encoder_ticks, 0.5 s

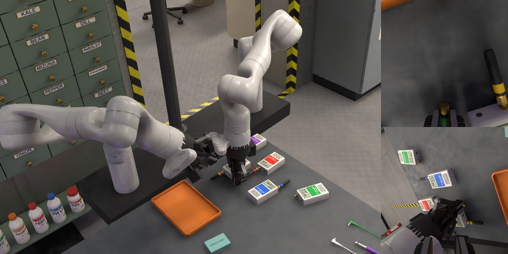R joints -60 56 -98 78 21 85 128, 500 -302 216, 0 66 -75, -42 -68 -60, 24. L joints 31 57 -51 53 39 82 42, 460 -158 25, -2 -5 -100, -93 38 0, 8. Camera 1182 -837 971, -65 47 -60, 65 76 -10
1370,2689,930,2931,2283,3014,3502,24,2405,2700,1467,2654,2494,2981,2529,8

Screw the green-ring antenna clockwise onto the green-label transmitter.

1370,2689,930,2931,2283,3013,3502,24,2411,2681,1466,2615,2476,3022,2529,0
